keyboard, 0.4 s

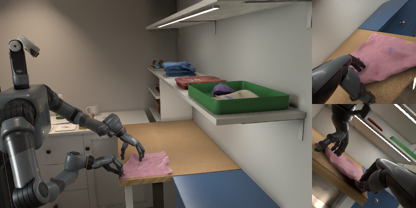R -198 604 1250, 60 79 12, 78 -61 14, 0, tips 15 43 123, 24 50 125, 6 48 124, -13 48 121. L -154 610 1428, -5 100 1, -100 -5 3, 80, tips 16 1 124, 28 -95 125, 6 -95 125, -17 -95 121. Base. Camera 1463, -1 22 98, 100 4 0

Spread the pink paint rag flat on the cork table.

L> f2 x1
